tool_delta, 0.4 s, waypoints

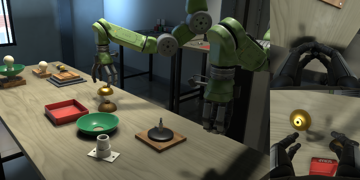R -150 394 1235, 1 100 0, 71 -1 -71, 89, tips 18 -52 147, 18 52 147, -18 52 147, -18 -52 147. L 224 348 657, 0 100 0, 59 0 81, 0, tips 20 1 146, 18 -5 145, -18 -1 144, -18 5 146. Base. Camera 480, 0 33 94, 100 0 0

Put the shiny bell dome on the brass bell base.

R540444509501501499501t500500500i500501500m500501500r500499500 L500500500t499495498i500508496m500506497r500492496 B500500500
